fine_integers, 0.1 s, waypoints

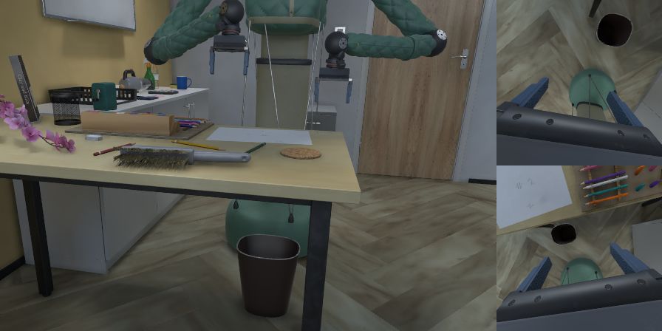R 555 -135 919, 22 0 -98, 0 -100 0, 110. L 392 241 818, 0 0 -100, 0 -100 0, 110. Base. Camera 1892 177 958, -95 -16 -27, -18 98 2
55548,-13514,91904,-31205,-21,-3410,11000,39185,24092,81758,31399,10,-52,11000,0,0,0

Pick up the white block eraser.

55351,-13550,91904,-31176,62,-3404,11000,39066,24061,81790,31413,8,-20,11000,7565,-312,-16
